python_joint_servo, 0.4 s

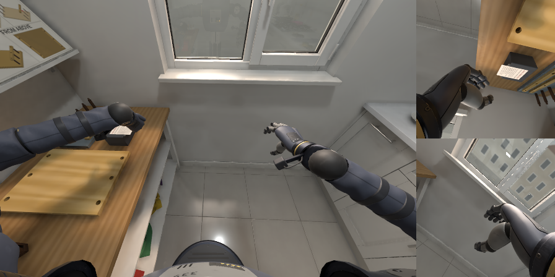R joints 11 66 -23 138 17 -55 55, 493 -244 1050, 46 8 -88, 87 15 47, 70, tips 15 5 125, 21 89 125, 4 89 125, -12 90 121, -27 89 109. L joints 82 57 -92 102 40 -68 -69, 637 375 1043, 74 64 -22, -9 41 91, 25, tips 15 -27 124, 21 -67 125, 4 -67 125, -13 -68 121, -28 -70 109. Torso joints 763. Base. Head 0 48. Camera 129 0 1472, 67 0 -74, 0 -100 0
right.servo_j([0.186, 1.143, -0.400, 2.405, 0.289, -0.959, 0.959])
right.gripper.move(0.070)
right.move_thumb(0.015, 0.005, 0.125)
right.move_index(0.021, 0.089, 0.125)
right.move_middle(0.004, 0.089, 0.125)
right.move_ring(-0.012, 0.090, 0.121)
right.move_little(-0.027, 0.089, 0.109)
left.servo_j([1.423, 0.991, -1.613, 1.778, 0.694, -1.195, -1.204])
left.gripper.move(0.025)
left.move_thumb(0.015, -0.027, 0.124)
left.move_index(0.021, -0.067, 0.125)
left.move_middle(0.004, -0.067, 0.125)
left.move_ring(-0.013, -0.068, 0.121)
left.move_little(-0.028, -0.070, 0.109)
torso.move(0.763)
base.move(0.000, 0.000, 0.000)
head.move(0.002, 0.836)

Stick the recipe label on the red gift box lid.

right.servo_j([0.183, 1.142, -0.401, 2.407, 0.284, -0.960, 0.960])
right.move_little(-0.028, 0.091, 0.108)
left.servo_j([1.375, 0.765, -1.746, 1.490, 0.602, -1.350, -1.328])
left.gripper.move(0.026)
left.move_index(0.021, -0.068, 0.125)
head.move(0.004, 0.836)
